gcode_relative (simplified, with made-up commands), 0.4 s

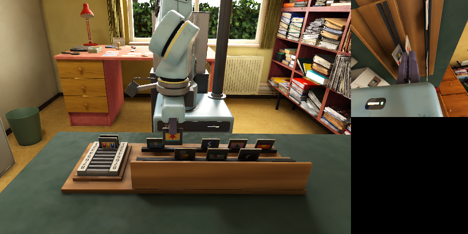R 532 -33 114, -5 0 -100, -100 0 5, 2. Base. Camera 995 -36 355, -91 2 -42, 1 100 2

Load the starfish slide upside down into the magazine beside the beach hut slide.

G91 G1 X-11.4 Y-90.4 Z-12.8 A0.2 B1.0 C0.0 S0.0
